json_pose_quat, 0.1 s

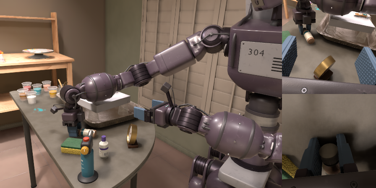R 635 -603 757, -4 7 -100, -87 -49 0, 26. L 536 -293 930, 0 -100 -7, -100 0 1, 94. Camera 1125 151 1222, -74 -60 -31, -64 77 5
{"right": {"position": [0.635, -0.603, 0.757], "rotation": [0.019, -0.863, 0.503, 0.035], "gripper": 0.026}, "left": {"position": [0.536, -0.293, 0.930], "rotation": [0.486, 0.517, -0.515, 0.481], "gripper": 0.094}}

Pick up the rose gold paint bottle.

{"right": {"position": [0.642, -0.606, 0.758], "gripper": 0.022}}
